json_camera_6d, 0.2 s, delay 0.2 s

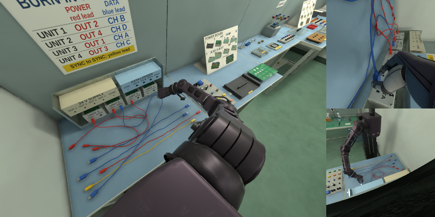R -22 -92 789, -35 -8 93, -86 42 -29, 5, tips 15 26 104, 13 51 105, 5 38 54, -9 36 48, -18 35 44. Base. Head -45 55. Camera 1525, 0 -57 -82
{"arm": {"position": [-0.022, -0.092, 0.789], "rotation": [0.364, 0.905, 0.218, -0.862, 0.417, -0.290], "gripper": 0.005, "thumb": [0.015, 0.026, 0.104], "index": [0.013, 0.051, 0.105], "middle": [0.005, 0.038, 0.054], "ring": [-0.009, 0.036, 0.048], "little": [-0.018, 0.035, 0.044]}, "base": [0.000, 0.000, 0.000], "head": [-0.784, 0.961]}

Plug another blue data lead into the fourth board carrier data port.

{"arm": {"position": [-0.044, -0.110, 0.814], "rotation": [0.378, 0.890, 0.255, -0.839, 0.446, -0.313], "gripper": 0.000, "thumb": [0.014, 0.032, 0.103], "index": [0.015, 0.044, 0.103], "middle": [0.005, 0.038, 0.055], "ring": [-0.009, 0.036, 0.048], "little": [-0.018, 0.035, 0.043]}, "base": [0.000, 0.000, 0.000], "head": [-0.782, 0.961]}
